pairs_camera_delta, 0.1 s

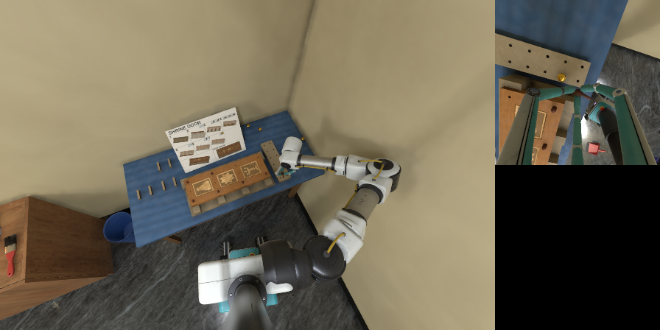R 203 43 1223, 0 43 90, 15 89 -43, 14, tips 0 -12 199, 12 7 199, -12 7 199. Base. Camera 1234, 0 -43 -90

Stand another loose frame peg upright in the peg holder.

position x=+1 y=+1 z=+5 rotation rx=+7.4 ry=-0.7 rz=+0.3 grip=-2 thumb thumb_x=+0 thumb_y=+0 thumb_z=+0 index index_x=-1 index_y=+0 index_z=+0 middle middle_x=+1 middle_y=+0 middle_z=+0 | base forward=+0 left=+0 turn_left=+0.0
